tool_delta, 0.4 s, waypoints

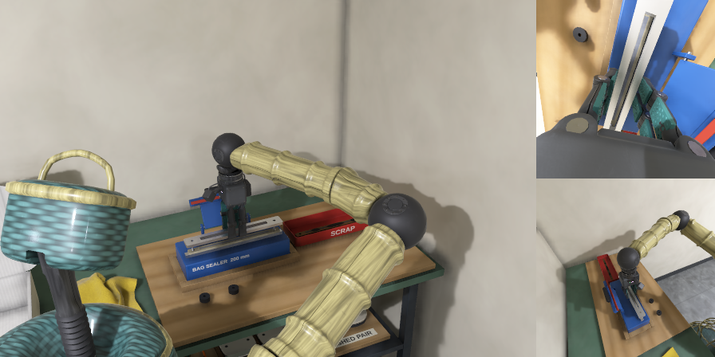R -120 813 1271, -1 100 0, -38 -1 92, 35. Camera 1777, -2 47 89, 100 3 0

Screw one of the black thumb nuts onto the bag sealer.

R500499507500500500465
